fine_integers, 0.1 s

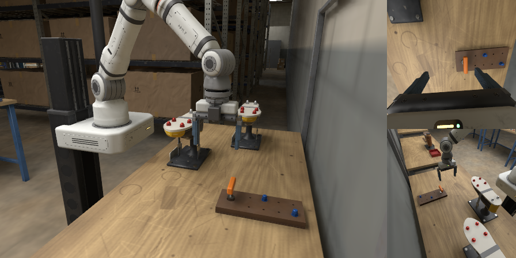R 568 -218 183, 0 1 -100, 100 1 0, 110. Camera 717 -894 442, -29 91 -30, 95 31 0
56840,-21780,18268,-22041,-22351,-90,11000

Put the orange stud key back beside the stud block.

done
